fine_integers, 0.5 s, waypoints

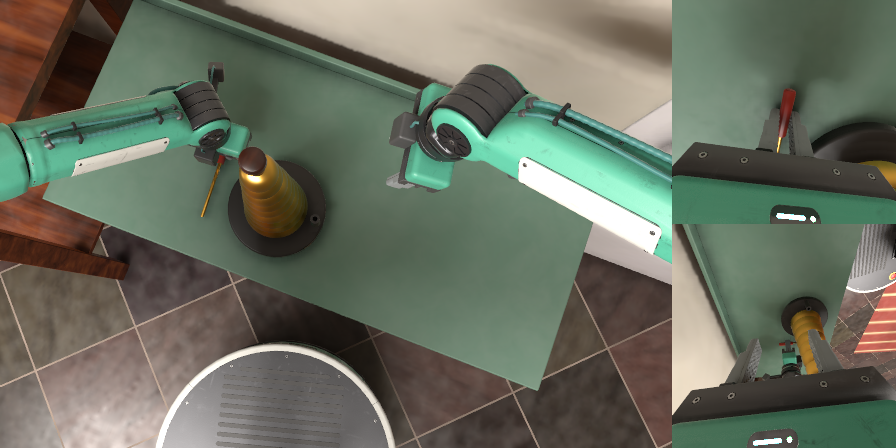R 579 -170 300, 3 25 -97, -99 13 1, 60. L 634 117 12, 0 0 -100, -20 -98 0, 13. Base. Camera 368 -99 1081, 14 1 -99, 9 -100 1
57875,-17011,30008,-19417,22094,2603,6021,63446,11731,1205,-31229,3171,-8,1274,0,0,0

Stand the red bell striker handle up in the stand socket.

57877,-17008,30011,-19415,22092,2605,6021,61692,11904,8255,-31250,2660,-1857,7,1,-13,5
